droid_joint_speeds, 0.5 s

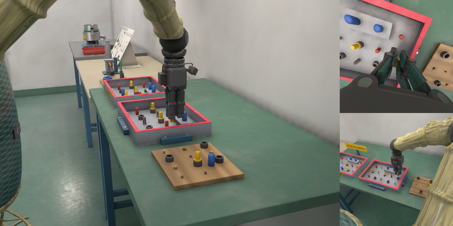R joints 134 6 49 103 -45 -56 57, 650 117 78, 0 0 -100, 15 -99 0, 11. Torso joints 482. Camera 480 -945 428, 14 94 -31, 99 -15 -2

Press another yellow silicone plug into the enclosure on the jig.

[-0.03, -0.02, -0.03, 0.01, -0.03, 0.06, 0.02, 0.93, -0.001]
